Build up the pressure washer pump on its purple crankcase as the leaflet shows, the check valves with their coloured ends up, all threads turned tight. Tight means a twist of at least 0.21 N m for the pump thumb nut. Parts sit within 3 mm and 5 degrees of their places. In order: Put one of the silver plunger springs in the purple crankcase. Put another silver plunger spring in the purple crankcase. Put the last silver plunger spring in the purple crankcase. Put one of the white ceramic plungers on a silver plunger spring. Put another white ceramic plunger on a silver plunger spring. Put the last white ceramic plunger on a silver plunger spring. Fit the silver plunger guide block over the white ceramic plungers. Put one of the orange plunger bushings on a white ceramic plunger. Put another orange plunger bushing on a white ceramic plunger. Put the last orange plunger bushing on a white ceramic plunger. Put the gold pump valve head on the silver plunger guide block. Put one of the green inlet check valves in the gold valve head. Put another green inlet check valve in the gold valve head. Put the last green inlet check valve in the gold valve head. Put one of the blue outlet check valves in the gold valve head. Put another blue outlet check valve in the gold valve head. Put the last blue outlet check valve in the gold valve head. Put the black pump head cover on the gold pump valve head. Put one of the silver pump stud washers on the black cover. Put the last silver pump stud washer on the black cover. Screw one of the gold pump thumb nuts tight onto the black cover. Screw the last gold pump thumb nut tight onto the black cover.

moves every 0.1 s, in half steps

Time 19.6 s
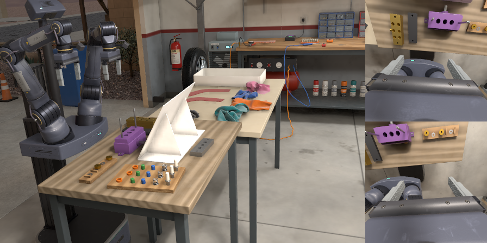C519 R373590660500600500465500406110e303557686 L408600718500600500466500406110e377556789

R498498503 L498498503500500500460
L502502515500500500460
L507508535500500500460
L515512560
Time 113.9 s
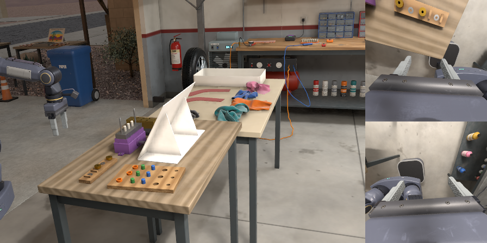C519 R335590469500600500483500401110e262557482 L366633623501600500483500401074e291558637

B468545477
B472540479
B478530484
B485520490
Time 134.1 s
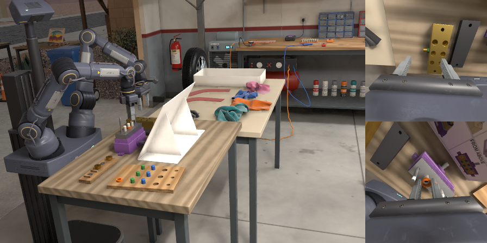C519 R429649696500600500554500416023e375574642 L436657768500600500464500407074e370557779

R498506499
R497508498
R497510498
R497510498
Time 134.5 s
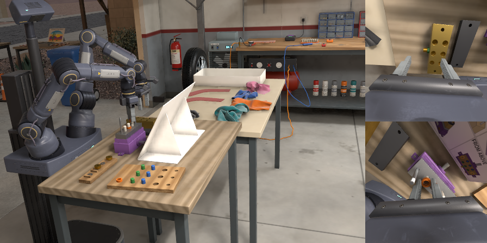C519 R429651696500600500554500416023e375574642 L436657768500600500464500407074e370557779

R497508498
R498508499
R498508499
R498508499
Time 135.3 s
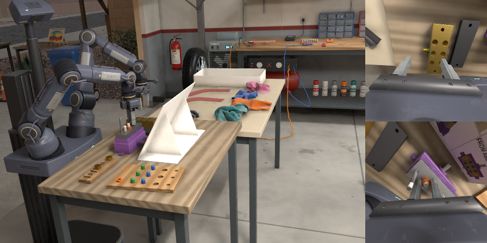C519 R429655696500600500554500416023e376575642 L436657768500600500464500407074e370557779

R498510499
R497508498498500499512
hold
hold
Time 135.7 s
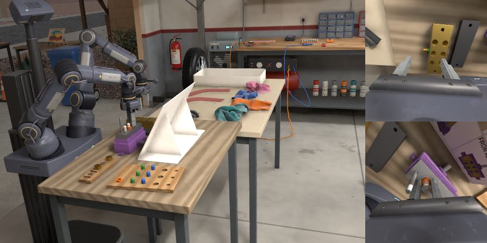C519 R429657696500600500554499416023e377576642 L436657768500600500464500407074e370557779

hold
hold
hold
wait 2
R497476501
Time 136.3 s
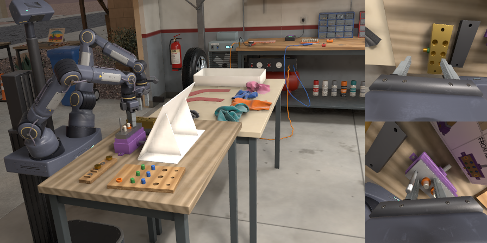C519 R429656696500600499554500416035e377576642 L436657768500600500464500407074e370557779

R498454499
R500446488e487492490
R501452470
R506472439
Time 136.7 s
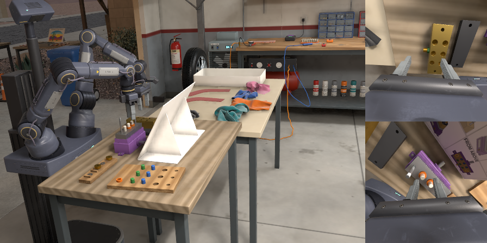C519 R429646692500600500554499416035e374573640 L436657768500600500464500407074e370557779

R511492411
R511506392
R509514380
R506518378
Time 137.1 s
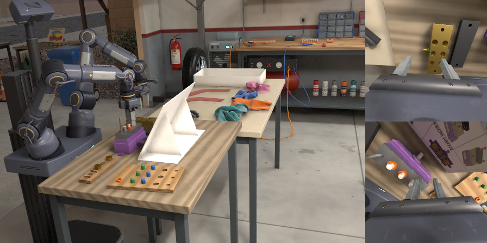C519 R432648668500600500554500416035e367573629 L436657768500600500464500407074e370557779

R505520379
R503524378500500500500
R498526378e476516451
R496526381
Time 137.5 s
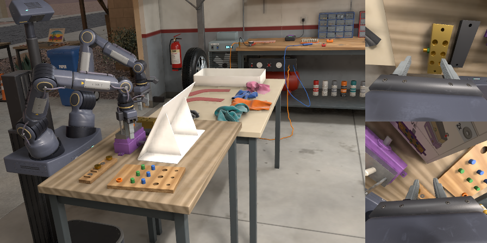C519 R433653642500600500554500416035e362575619 L436657768500600500464500407074e370557779

R495528380
R491530378
R488532379
R485532384
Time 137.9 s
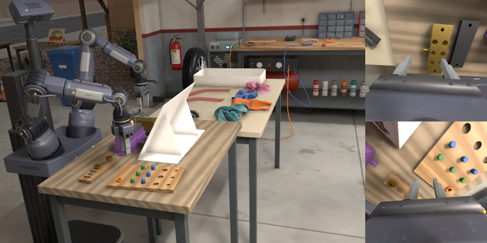C519 R432660616500600500554500416035e357579610 L436657768500600500464500407074e370557779

R483536385
R482536394e488528462
R484532409
R486526433
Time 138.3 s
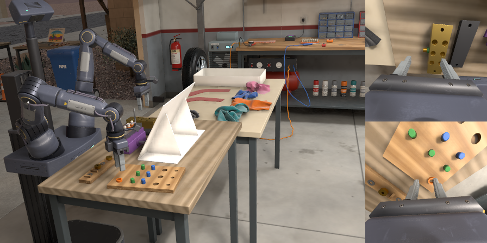C519 R428667594500600500554500416035e354584603 L436657768500600500464500407074e370557779

R491522457
R495512481
hold
hold
hold
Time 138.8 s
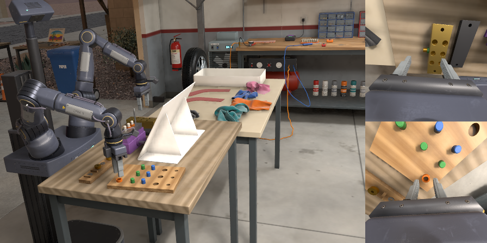C519 R428670590500600500554500416035e354586601 L436657768500600500464500407074e370557779

hold
hold
R497512501
R496524500
R496528500
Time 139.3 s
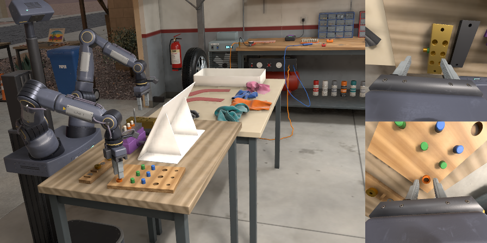C519 R427673591500600500554500416035e355587600 L436657768500600500464500407074e370557779

R496522500
R497516501
R498512499
hold
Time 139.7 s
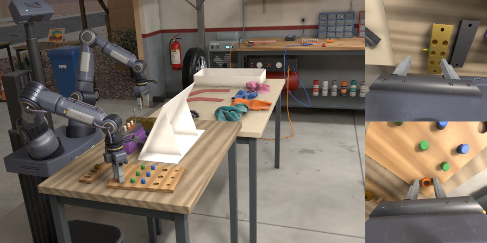C519 R427677591500600500554500416035e355588600 L436657768500600500464500407074e370557779

hold
R497498501500500500465
hold
R499500502
hold
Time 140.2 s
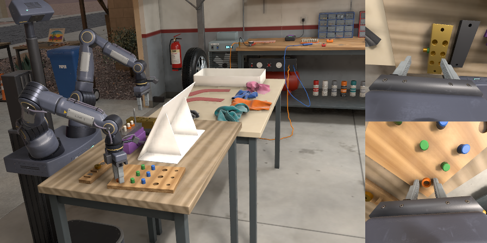C519 R427677591500600500554500416033e355588600 L436657768500600500464500407074e370557779

R498500499
hold
hold
hold
R498478503
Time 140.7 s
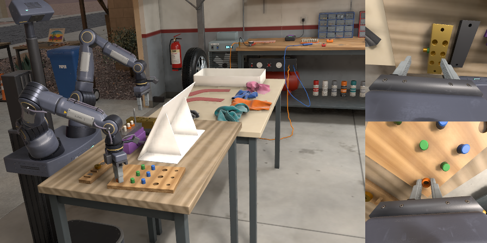C519 R427677590500600500554500416022e356588600 L436657768500600500464500407074e370557779

R498456511
R500440535
R502434559
R507438581
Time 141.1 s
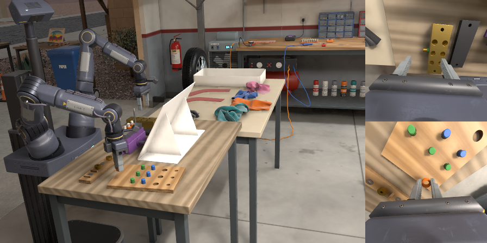C519 R428666598500600500554500416022e353582604 L436657768500600500464500407074e370557779

R516444598e508476530
R524452605
R525458606
R528462610
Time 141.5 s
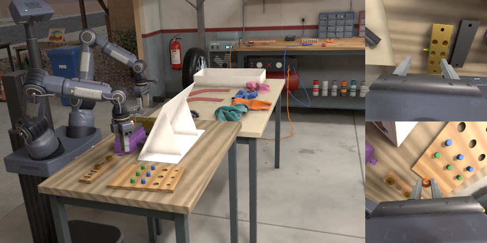C519 R432655620500600499554500416022e357578611 L436657768500600500464500407074e370557779

R526468609
R522472608
R515472611
R503476611e527494537
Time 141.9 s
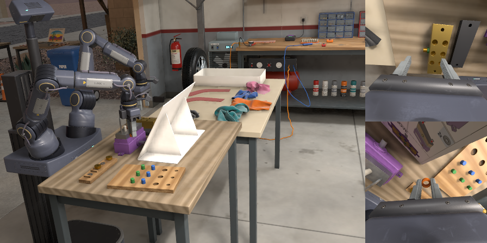C519 R437649644500600500554500416022e364576620 L436657768500600500464500407074e370557779

R489480612e519492535
R470486613e509486536
R454490605e499482532
R444498586
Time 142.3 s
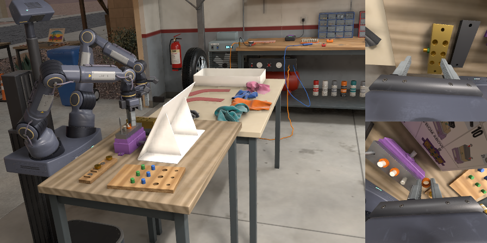C519 R432645668500600499554499416022e366573628 L436657768500600500464500407074e370557779

R444506571
R457514544
R471516525
R486510508
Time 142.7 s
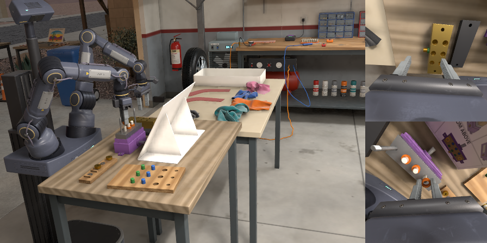C519 R423648679500600500554500416022e365570631 L436657768500600500464500407074e370557779

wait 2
R497500498
hold
R499502497
R499506497
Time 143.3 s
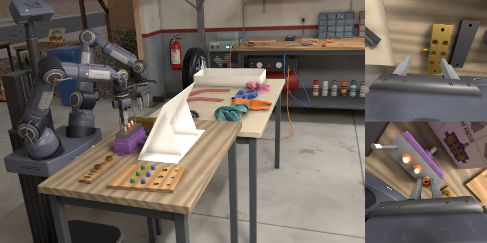C519 R423649679500600500554500416022e365570631 L436657768500600500464500407074e370557779

R497508498
R496508500
R498508499
R498510499
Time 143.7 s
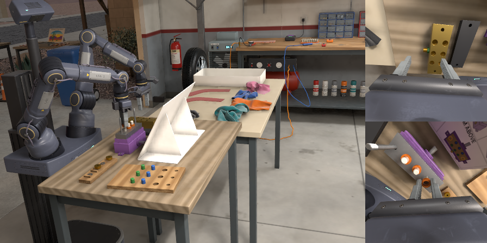C519 R423651679500600500554500416022e365571631 L436657768500600500464500407074e370557779

R497510498
R497508498
R498508499
R497508501
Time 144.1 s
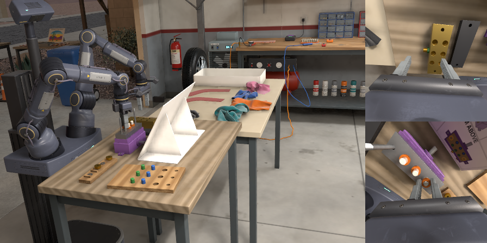C519 R423653679500600500554500416022e366571631 L436657768500600500464500407074e370557779

R496508500
R497508498
R498508499
R498508499
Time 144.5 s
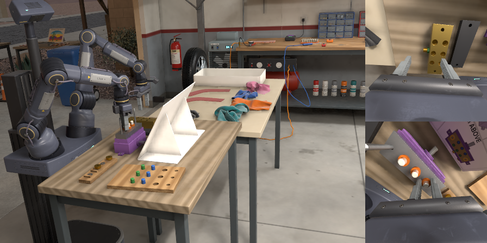C519 R423655679500600500554500416022e367572631 L436657768500600500464500407074e370557779

R497508498500500500513
R497506498
hold
hold
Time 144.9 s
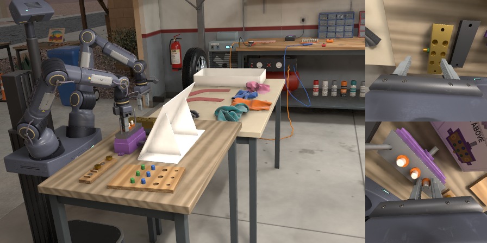C519 R423657679500600500554500416025e367572631 L436657768500600500464500407074e370557779

hold
hold
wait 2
R497476501 L493504484
R498454499 L488512470
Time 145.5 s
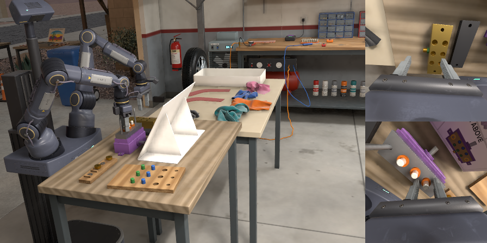C519 R423655679500600500554500416035e367572631 L436657767500600500464500407074e370557779

R500436493 L481520461
R505434487500500500492 L481528461
R519442467 L487528471
R534460443 L493522484
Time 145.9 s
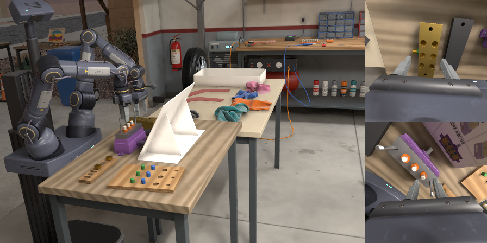C519 R425642676500600500554500416029e363569631 L433663759500600500464500407074e373557777

R545480420 L495512492
R550496404e512524468
R548510396
R545518394
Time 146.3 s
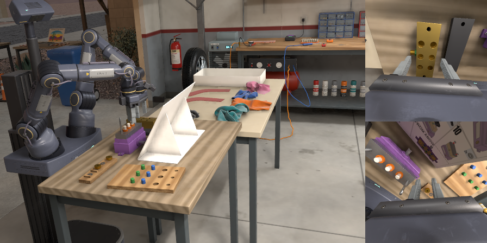C519 R436640656499600500554500416027e365574625 L433665758500600500464500407074e374557776

R537524394
R534530392
R528536391
R522538392
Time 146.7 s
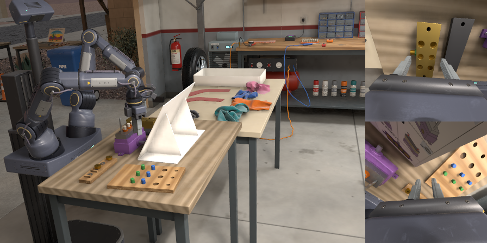C519 R444647633499600500554500416027e368580618 L433664758500600500464500407074e374557776

R516538400
R510536420
R504532442
R503524464
